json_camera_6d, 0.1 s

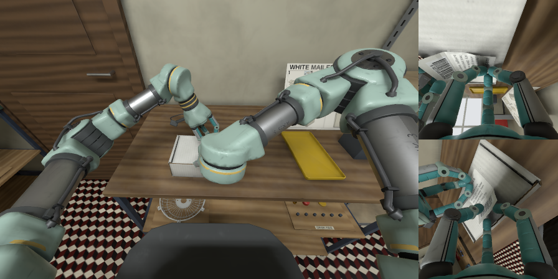R 6 52 497, -8 10 99, -2 99 -10, 25, tips 0 -18 147, 15 9 146, -23 10 148. L 5 -8 579, 43 67 61, -45 -42 79, 3, tips 0 9 146, 8 -5 147, -9 -5 147. Base. Head 1 42. Camera 473, 0 -75 -67
{"right": {"position": [0.006, 0.052, 0.497], "rotation": [0.997, 0.026, 0.076, -0.018, 0.995, -0.102], "gripper": 0.025, "thumb": [0.000, -0.018, 0.147], "index": [0.015, 0.009, 0.146], "middle": [-0.023, 0.010, 0.148]}, "left": {"position": [0.005, -0.008, 0.579], "rotation": [-0.785, 0.607, -0.123, -0.450, -0.423, 0.786], "gripper": 0.003, "thumb": [0.000, 0.009, 0.146], "index": [0.008, -0.005, 0.147], "middle": [-0.009, -0.005, 0.147]}, "base": [0.000, 0.000, 0.000], "head": [0.011, 0.726]}

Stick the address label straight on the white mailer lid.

{"right": {"position": [0.006, 0.066, 0.472], "rotation": [0.997, 0.025, 0.076, -0.017, 0.994, -0.104], "gripper": 0.021, "thumb": [0.000, -0.018, 0.147], "index": [0.016, 0.009, 0.146], "middle": [-0.017, 0.009, 0.147]}, "left": {"position": [0.005, -0.004, 0.583], "rotation": [-0.785, 0.606, -0.127, -0.451, -0.419, 0.788], "gripper": 0.012, "thumb": [0.000, 0.018, 0.150], "index": [0.013, -0.005, 0.148], "middle": [-0.009, -0.005, 0.147]}, "base": [0.000, 0.000, 0.000], "head": [0.011, 0.726]}
